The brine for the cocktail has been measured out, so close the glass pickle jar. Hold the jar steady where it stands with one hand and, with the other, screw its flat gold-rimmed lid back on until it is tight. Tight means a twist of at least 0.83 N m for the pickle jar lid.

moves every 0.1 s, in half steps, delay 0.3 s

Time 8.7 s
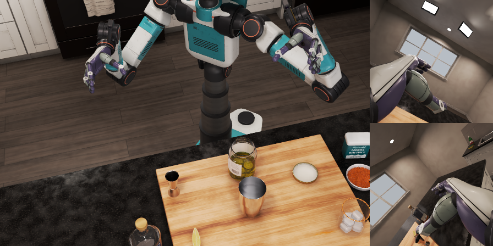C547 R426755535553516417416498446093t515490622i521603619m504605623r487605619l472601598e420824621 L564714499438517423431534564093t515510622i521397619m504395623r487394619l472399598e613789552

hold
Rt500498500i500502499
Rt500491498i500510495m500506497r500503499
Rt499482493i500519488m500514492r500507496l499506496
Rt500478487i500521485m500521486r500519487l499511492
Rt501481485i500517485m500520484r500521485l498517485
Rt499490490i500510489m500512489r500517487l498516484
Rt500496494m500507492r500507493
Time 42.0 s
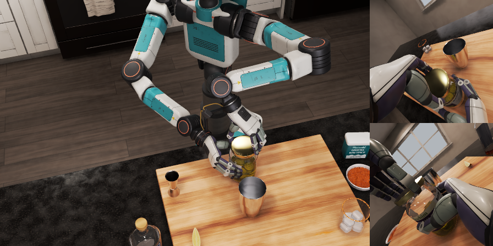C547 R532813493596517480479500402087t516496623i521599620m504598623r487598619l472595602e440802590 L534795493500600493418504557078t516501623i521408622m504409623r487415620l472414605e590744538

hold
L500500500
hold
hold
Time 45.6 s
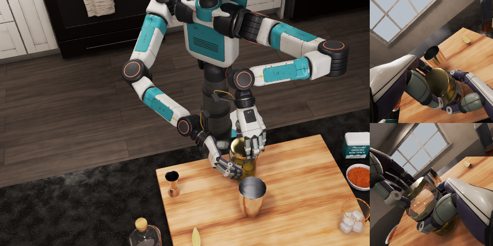C547 R532813493596517479479500402087t516497623i521599620m504598623r487598619l472595602e441803590 L534796492496600495478504597077t516500623i521407622m504409623r488416620l472414605e609755548

L500504500500538500500
L502504501500536500500
L500506500500536500500
L500506500500536500500
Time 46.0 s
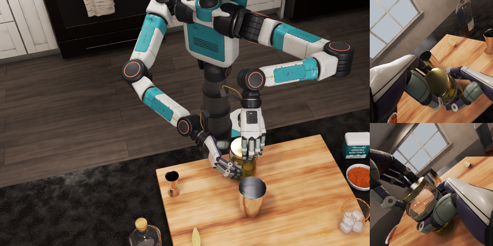C547 R532813493596517479479500402087t516497623i521599620m504598623r487598619l472595602e441803590 L534796492495600496505504600077t515500623i521407622m504409623r487416620l472414605e615760551

L500506500500538500500
L499506502500538500500t497460493r501501500
L499506502500538500500t495460493r501500500
L499506502500538500500
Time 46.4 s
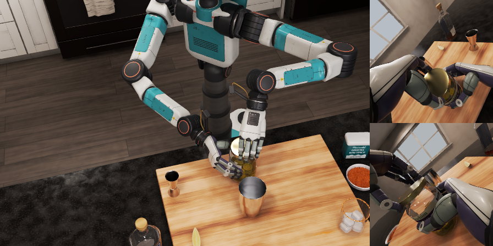C547 R532813493596518479479500402087t516497623i521599620m504598623r487598619l472595602e441803590 L534796492494600497531504595077t517500623i521407622m503409623r487416620l472414605e618763554

L497506501500540500500t492461493i500526501r501503500
L497506501500540500500t490461493r501505500
L499506504500540500500
L499506504500534500500t487461493m504518498r501502500
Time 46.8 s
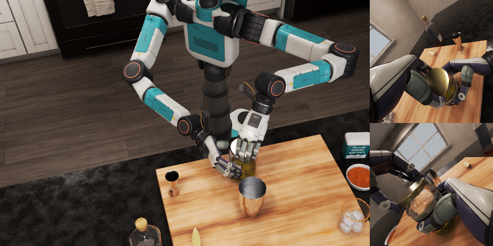C547 R532813492596518478478500403087t516497623i521599620m504598623r487598619l472595602e441804591 L534796492494600499557504582077t521498623i520406622m502408623r487416620l472414605e619765556

L499506504500526500500t486461493i502527501
L499506504500522500500t485461492
L499508504500520500500t484461492
Rt500543495r501494501 L499508504500518500500
